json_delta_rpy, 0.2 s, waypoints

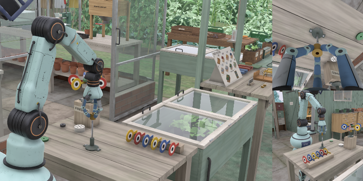R 379 46 183, 1 2 -100, 3 100 2, 21, tips 0 -19 145, 16 8 146, -16 9 146. Base. Camera -871 -1206 852, 75 59 -29, 63 -78 5

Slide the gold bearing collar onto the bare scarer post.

{"arm": {"position": {"x": -0.6, "y": 0.8, "z": -10.0}, "grip": 0.04, "thumb": {"thumb_x": 0.0, "thumb_y": 13.6, "thumb_z": -6.6}, "index": {"index_x": -18.7, "index_y": -9.2, "index_z": -10.9}, "middle": {"middle_x": 20.0, "middle_y": -10.1, "middle_z": -11.9}}, "base": {"forward": -0.1, "left": 0.0, "turn_left": 0.0}}
